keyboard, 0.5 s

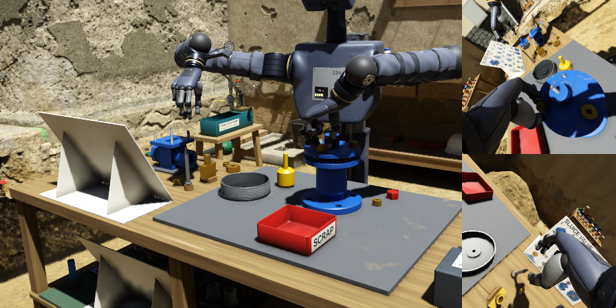R -130 287 1479, 0 100 0, -40 0 -92, 52, tips 15 13 124, 24 80 125, 6 80 125, -10 40 66, -21 39 59. L 221 341 1246, 0 100 0, 81 0 -58, 18, tips 14 -32 123, 24 -63 125, 6 -67 123, -10 -40 62, -21 -40 55. Camera 536, -1 27 96, 100 5 0

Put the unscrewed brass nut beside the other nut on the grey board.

R> x1 L> e6 x17 thumb 0 -2 -1 index 0 2 -1 middle 0 4 0 ring 0 0 -4 little -1 -1 -3
